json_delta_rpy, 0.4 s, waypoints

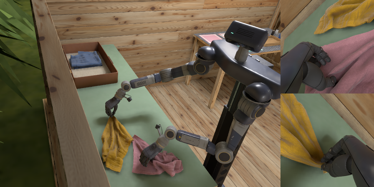R 604 -415 34, 0 0 -100, 98 19 0, 0, tips 13 36 125, 22 50 126, 2 52 128, -13 47 122, -27 49 109. L 512 24 23, 0 0 -100, -100 -2 0, 37, tips 15 -21 125, 21 -73 126, 4 -73 125, -13 -73 122, -28 -76 109. Base. Camera 991 843 1165, -35 -74 -58, -93 37 9

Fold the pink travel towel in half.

{"right": {"position": {"x": -0.1, "y": -0.2, "z": 0.0}, "thumb": {"thumb_x": 9.0, "thumb_y": 50.5, "thumb_z": -30.2}, "index": {"index_x": -4.0, "index_y": -26.8, "index_z": -14.9}, "middle": {"middle_x": 3.3, "middle_y": -18.0, "middle_z": -10.2}, "ring": {"ring_x": 0.2, "ring_y": 0.3, "ring_z": -0.3}, "little": {"little_x": 0.2, "little_y": 0.8, "little_z": 0.0}}, "left": {"position": {"x": -0.6, "y": 0.0, "z": -7.2}, "thumb": {"thumb_x": -0.2, "thumb_y": 0.2, "thumb_z": 0.0}, "index": {"index_x": 0.0, "index_y": 0.2, "index_z": -0.4}, "middle": {"middle_x": 0.0, "middle_y": 0.1, "middle_z": 0.0}, "ring": {"ring_x": 0.0, "ring_y": -0.7, "ring_z": 0.0}, "little": {"little_x": 0.1, "little_y": -0.2, "little_z": 0.0}}, "base": {"forward": 0.0, "left": 0.1, "turn_left": 0.0}}
